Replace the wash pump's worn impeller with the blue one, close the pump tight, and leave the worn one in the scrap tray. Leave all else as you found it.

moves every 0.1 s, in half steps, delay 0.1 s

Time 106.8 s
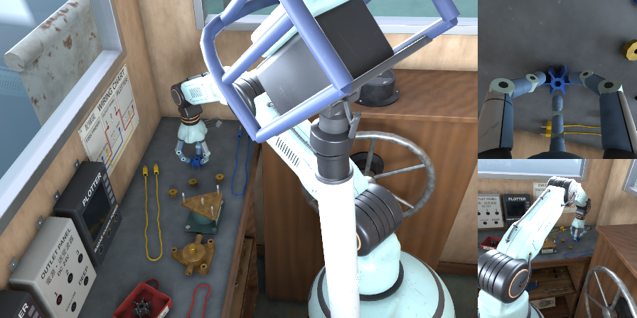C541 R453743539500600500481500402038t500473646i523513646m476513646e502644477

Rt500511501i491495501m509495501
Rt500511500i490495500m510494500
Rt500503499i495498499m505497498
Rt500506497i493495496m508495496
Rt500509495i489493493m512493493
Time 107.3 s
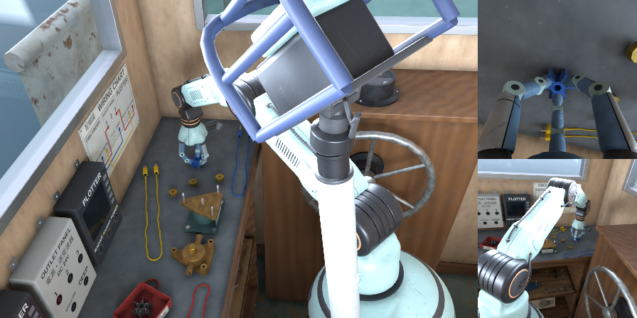C541 R453744539500600500481500402019t500483647i515509647m485509647e502645477

Ri490494494
Rt500509496i490494495
hold
R500500500500498500500
hold
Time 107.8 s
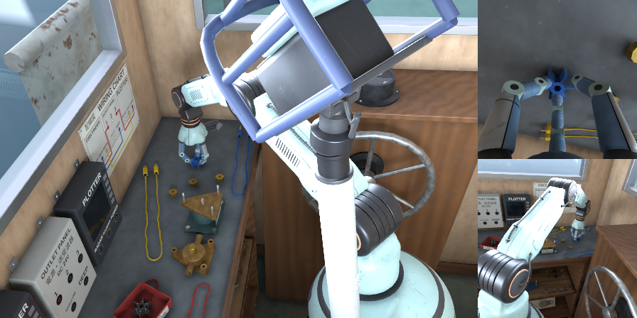C541 R453744539500600500481500402016t500484646i514508646m486508646e502645477

hold
R500484500
R500462500
R500436500
R501418499
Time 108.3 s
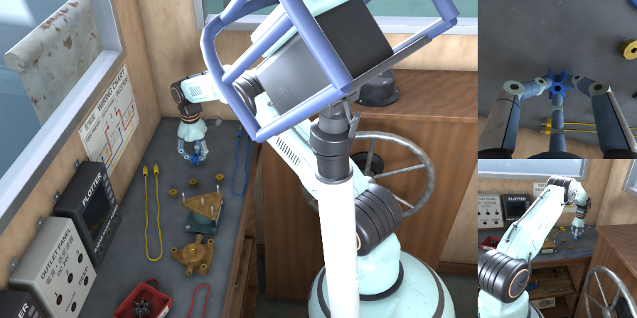C541 R453739538500600500481500402016t500484646i514508646m486508646e502643476

R501404490500498500500
R503406473
R509426443
R516450414499498499500
R518474397
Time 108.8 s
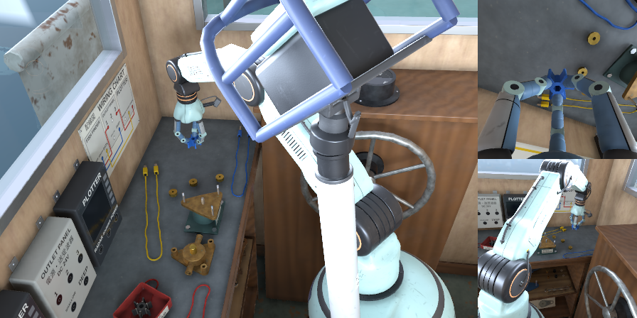C541 R454717530500600500482500402016t500484646i514508646m486508646e506628469

R520490396
R518498394
R521500392499498499500
R520500393
R520500393
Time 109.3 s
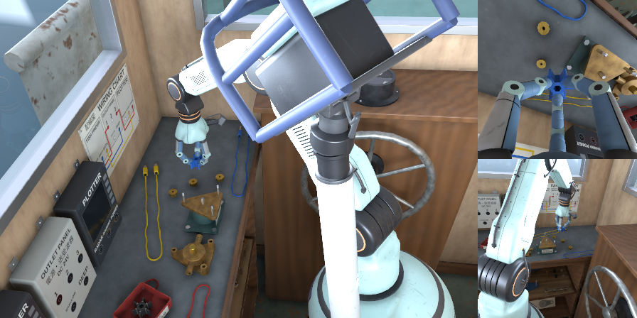C541 R460715501500600500484500401016t500484646i514508646m486508646e513610451

R518502400
R516506412
R510520442499498499500
R506534470m510493495
R502536491
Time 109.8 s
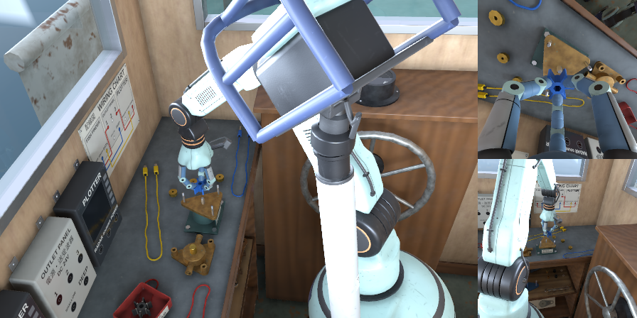C541 R464718479500600500485500401016t500484646i514508646m486508646e519602439

R500528500
R500518500
R500506500
hold
hold
hold
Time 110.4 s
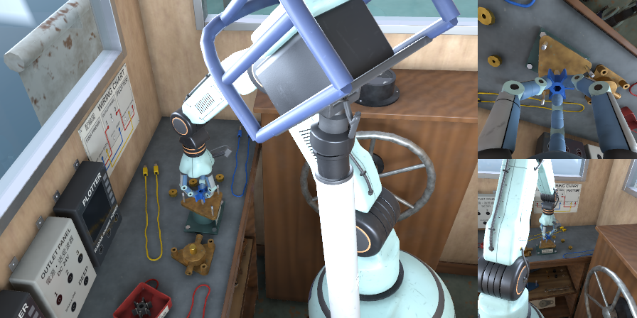C541 R464723478500600500485500401016t500484646i514508646m486508646e516603441

R500504500
R501508501
R501510501
R500510500
R500512500
R500510500
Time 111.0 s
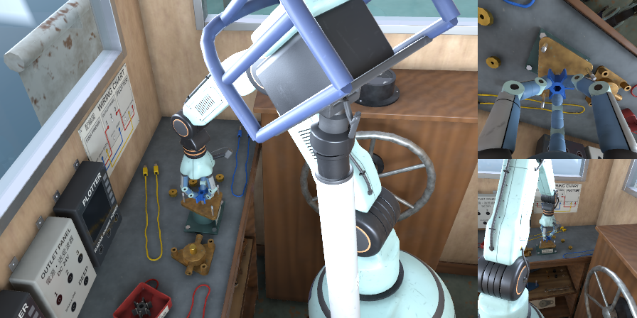C541 R464725478500600500485500401016t500484646i514508646m486508646e515604441

R500510500
R500510500
R500510500
R500510500
R500510500
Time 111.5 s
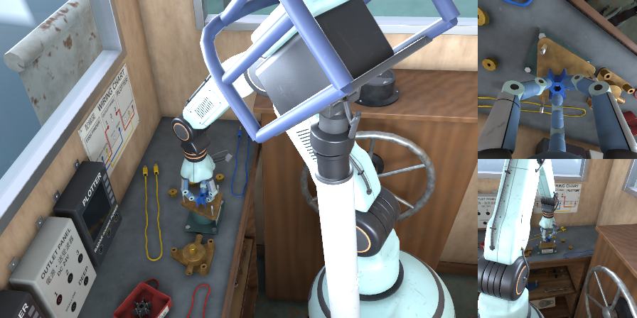C541 R464728478500600500485500401016t500484646i514508646m486508646e514605442

R500510500i491493495m510492494
R500510500
R500510500
hold
R500500500
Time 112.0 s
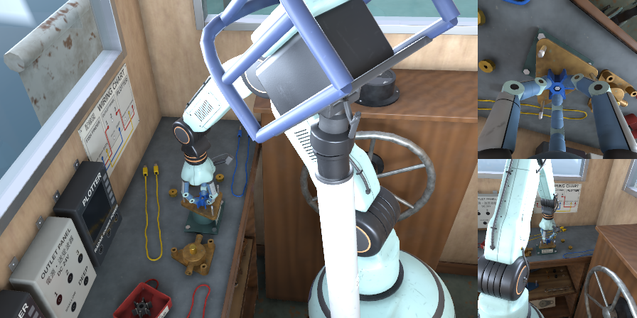C541 R464730478500600500485500401016t500484646i514507646m486507646e513606443

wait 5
Rt500508497i492494496m509494496
Rt500503499i496497498m504497498
Rt500499500i501500500m499500500
R500498500t500497500i502501500m498501500
R500484500t500496500i504502500m496502500
R500466500t500491500i508505500m491505500
R500452500500504500500t500491500i509506500m491506500
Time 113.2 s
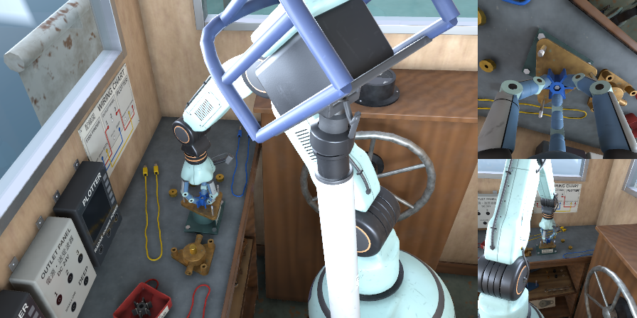C541 R464729478500600500485500401021t500481646i516508646m484508646e514606443

R498444496500510500500t500495500i506504500m494504500
R495450476500518500500i502502500m498502500
R494460451500524500500
R490478423500526500500
R486492403500528500500
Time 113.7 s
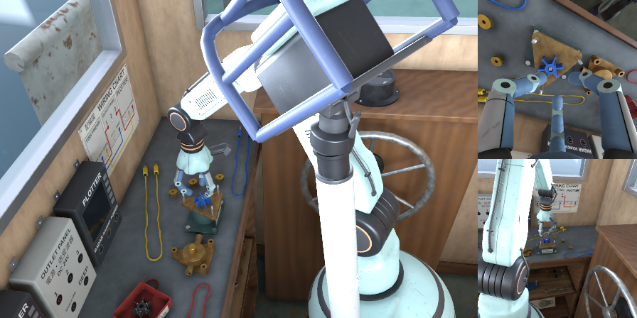C541 R463716473500600500473500404038t500473647i523514646m477514646e520600436

R486500394499528499500
R487506396499528499500
R489526411499530499500
R490544431497532500500
R496550461497526500500
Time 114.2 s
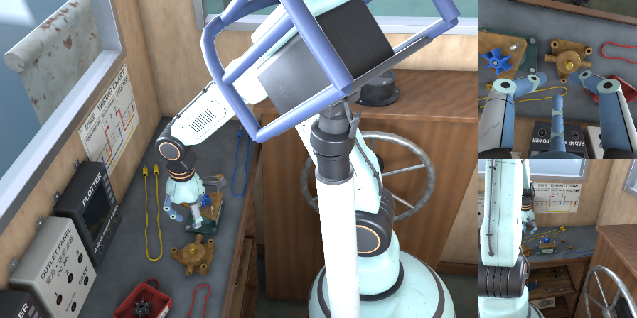C541 R459717447500600501448501414038t500473647i523514646m477514646e521598428

R499544486500516500500
R500526497
hold
hold
hold
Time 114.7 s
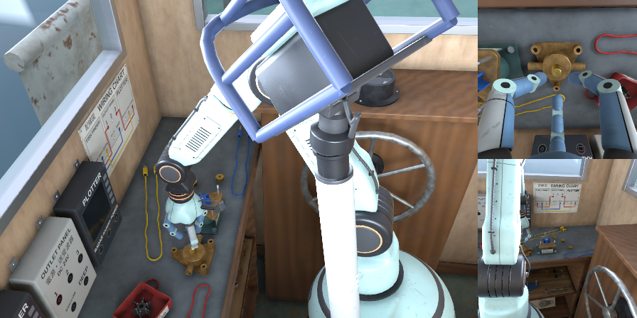C541 R458726441500600500437500422038t500473647i523514646m477514646e515600428

hold
hold
R499502501
hold
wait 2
R501516501500502500500
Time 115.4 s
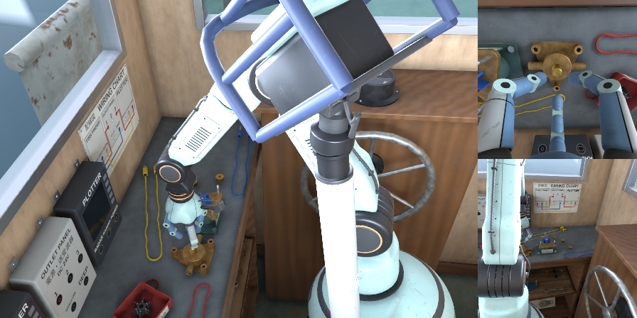C541 R458726442500600500437500422038t500473647i523514646m477514646e515600428

R503534503
R503542503
R501542501500502500500t500505500i497498500m504498500
R503538500
R501530501t500510500i492495500m509495500
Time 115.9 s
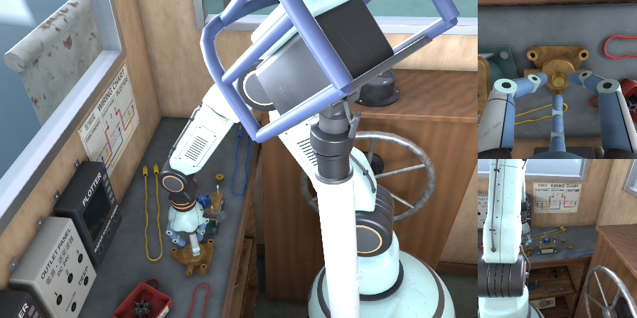C541 R459736442500600500436500423034t500476647i522513646m478513647e510604430

R500516500t500512500i491494500m510494500
R500506500t500508500i490494500m510494500
Rt500505500i496498500m505497500
Rt500505497i494497497m506496496
Rt500515491i482490488m519489487
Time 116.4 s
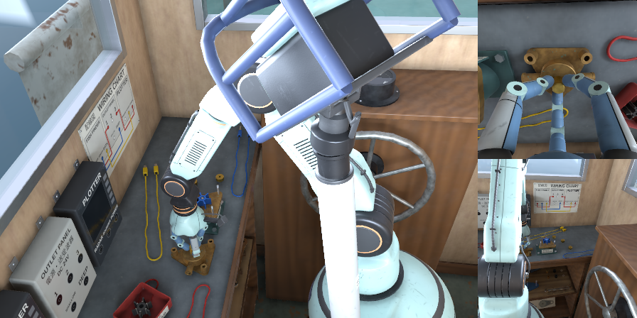C541 R459738442500600500436500423016t500486647i515509647m486508648e507605431

Rt500524485i472484478m529483477
Rt500525484i469482476m531482475
R500498500
Ri470483477
R500498500500498500500
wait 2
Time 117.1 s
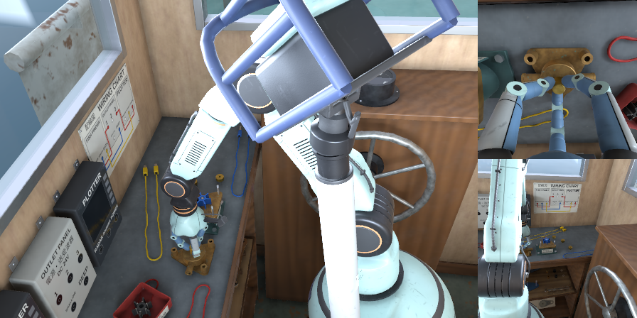C541 R459739442500600500436500423013t500488646i514508646m487507646e507606431

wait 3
R500496500
hold
hold
R500482500
R500464500
R501444499
R501432499
R500410503
